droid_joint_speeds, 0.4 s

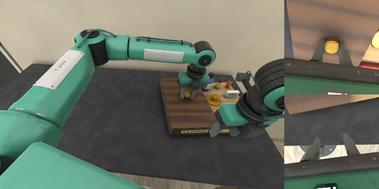R joints 97 44 -81 136 -81 94 -110, 390 -139 158, 8 5 -100, 38 -93 -2, 52. L joints 95 14 -94 89 94 -87 97, 584 -28 85, 1 0 -100, 37 -93 0, 31. Torso joints 523. Base. Head 20 46. Camera 131 27 515, 65 24 -72, 34 -94 0

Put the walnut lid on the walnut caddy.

[0.00, 0.00, 0.00, 0.00, 0.00, 0.00, 0.00, 0.52, 0.00, 0.00, 0.00, -0.01, 0.00, -0.01, 0.00, 0.45, 0.000, 0.000, 0.000, 0.000, 0.00, 0.00]
